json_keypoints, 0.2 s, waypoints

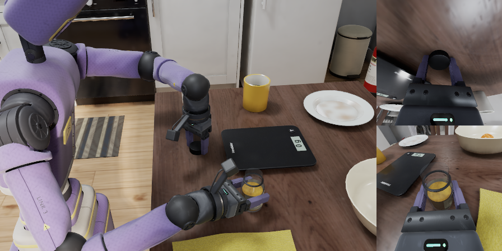R 529 -177 44, 89 42 -17, 42 -91 0, 48. L 420 21 16, 0 0 -100, -68 73 0, 41. Camera 371 -686 585, 3 82 -58, 100 -6 -3
{"right": {"points": [421.4, -226.3, 64.0, 514.3, -145.6, 43.8, 543.0, -207.4, 43.6]}, "left": {"points": [419.4, 20.0, 136.1, 399.0, 42.8, 16.1, 440.6, -1.7, 16.1]}}

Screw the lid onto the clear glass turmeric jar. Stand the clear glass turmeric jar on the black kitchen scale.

{"right": {"points": [407.4, -209.2, 79.5, 491.7, -121.4, 58.7, 522.7, -170.4, 58.5]}, "left": {"points": [418.6, 18.1, 184.5, 410.2, 24.0, 64.4, 427.6, 12.1, 64.5]}}
